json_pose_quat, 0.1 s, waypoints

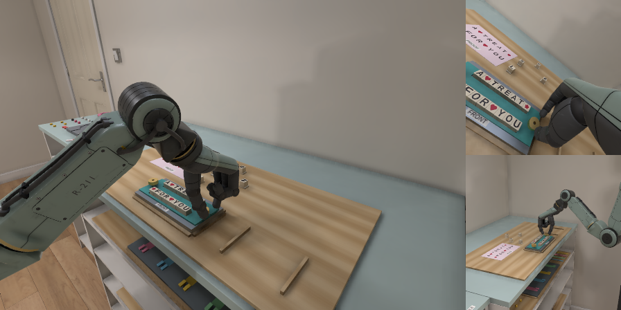R 464 318 910, 0 0 -100, 58 82 0, 11, tips 16 34 149, 21 75 150, 8 53 90, -13 49 80. Base. Camera 558 -117 1220, -9 91 -40, 100 10 -1
{"arm": {"position": [0.464, 0.318, 0.910], "rotation": [0.001, 0.302, 0.953, -0.002], "gripper": 0.011, "thumb": [0.016, 0.034, 0.149], "index": [0.021, 0.075, 0.150], "middle": [0.008, 0.053, 0.090], "ring": [-0.013, 0.049, 0.080]}, "base": [0.000, 0.000, 0.000]}

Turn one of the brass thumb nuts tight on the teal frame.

{"arm": {"position": [0.449, 0.327, 0.910], "rotation": [0.002, 0.302, 0.953, 0.002], "gripper": 0.010, "thumb": [0.021, 0.036, 0.149], "index": [0.021, 0.076, 0.150]}, "base": [0.000, 0.000, 0.001]}
